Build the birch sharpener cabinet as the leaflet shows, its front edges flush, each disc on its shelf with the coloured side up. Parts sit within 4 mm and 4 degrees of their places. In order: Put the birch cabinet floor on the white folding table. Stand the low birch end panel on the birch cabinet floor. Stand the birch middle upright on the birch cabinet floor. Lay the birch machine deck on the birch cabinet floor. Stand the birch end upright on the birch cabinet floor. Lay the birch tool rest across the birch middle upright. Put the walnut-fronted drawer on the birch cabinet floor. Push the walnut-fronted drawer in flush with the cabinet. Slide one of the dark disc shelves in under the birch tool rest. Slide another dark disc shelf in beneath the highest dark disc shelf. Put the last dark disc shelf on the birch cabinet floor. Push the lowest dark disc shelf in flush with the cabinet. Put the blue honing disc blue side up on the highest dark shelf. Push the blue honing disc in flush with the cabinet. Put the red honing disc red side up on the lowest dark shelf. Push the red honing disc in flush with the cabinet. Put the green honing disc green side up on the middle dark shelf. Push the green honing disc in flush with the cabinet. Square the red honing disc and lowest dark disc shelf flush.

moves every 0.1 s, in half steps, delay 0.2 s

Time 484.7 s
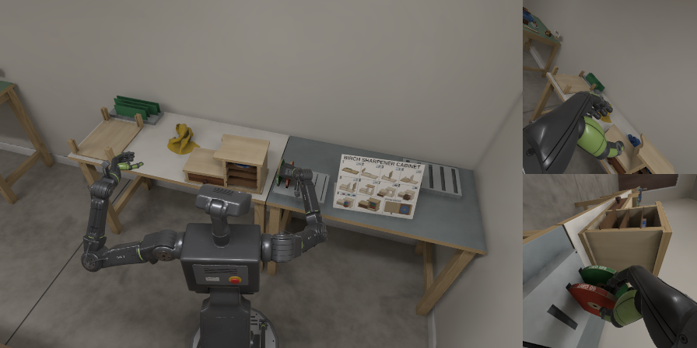C545 R544851597521570568404502528029t515525625i523569625m506569625r490540566l478539560e569838490 L369766533570526566569500427060t515490624i521415626m504416626r487415622l472413609e340818443

R500504500
hold
Rt500507499i500496500m500496500
hold
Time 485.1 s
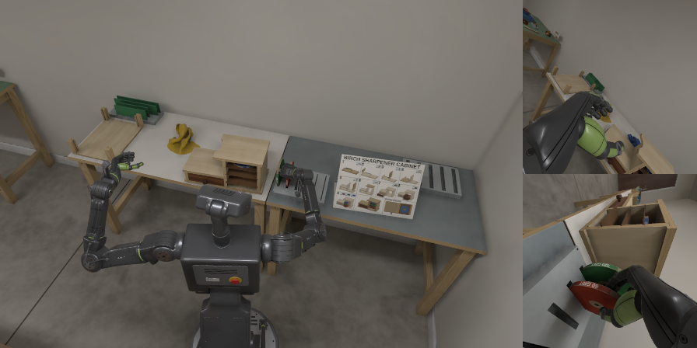C545 R545851598521570569404501528029t515525625i523569625m506568625r490540566l478539560e568838490 L369766533570526566569500427060t515490624i521415626m504416626r487415622l472413609e340818443

Ri500495500m500496500
Rt500504500i500495500m500496500
Ri500495500m500496500
Rt500503500i500495500m500496500
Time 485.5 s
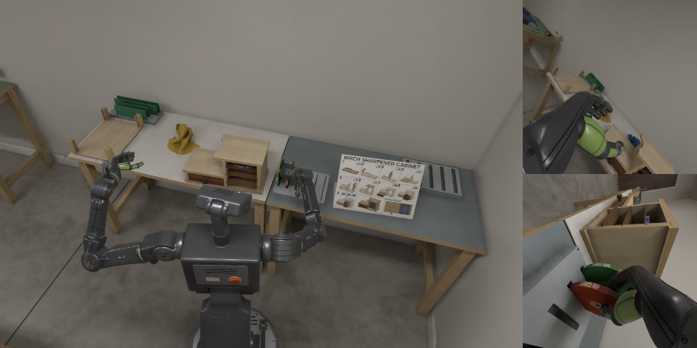C545 R544852598521570568404501528019t515531624i523565625m506564625r490540566l478539560e568838490 L369766534570526566569500427060t515490624i521415626m504416626r487415622l472413609e340818443

Rt500504500i500495500m500496500
Rt500504500i500495500m500496500
Rt500499500i500495500m500501500
Rt501505498i500498499m500498499r500500499l501500499
